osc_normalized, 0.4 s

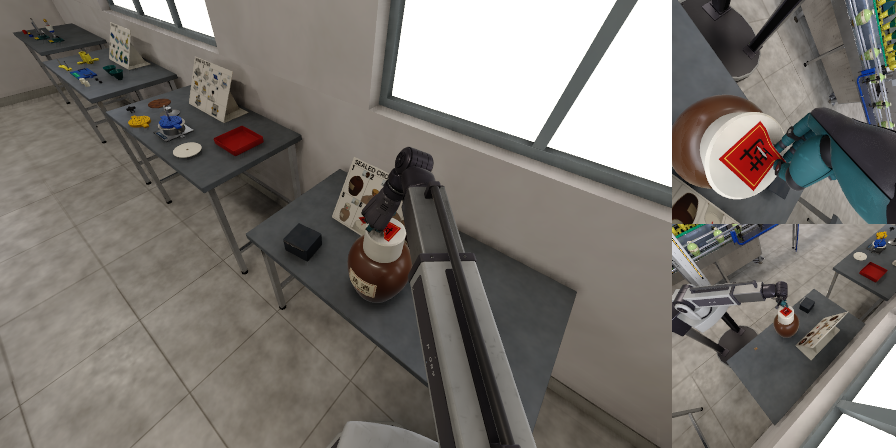R 593 322 350, 44 24 -87, -89 23 -38, 4, tips 13 39 121, 25 58 122, 3 57 123, -7 29 65, -17 31 56. Base. Head 24 47. Camera 27 205 957, 62 28 -73, 41 -91 0

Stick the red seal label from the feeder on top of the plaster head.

[-0.059, 0.019, 0.060, -0.161, 0.019, 0.000, 0.70, 0.007, -0.032, 0.006, -0.001, 0.030, 0.006, 0.012, 0.045, -0.003, -0.009, 0.012, 0.059, -0.012, 0.006, 0.064, 0.000, 0.000, 0.000, 0.000, 0.000]
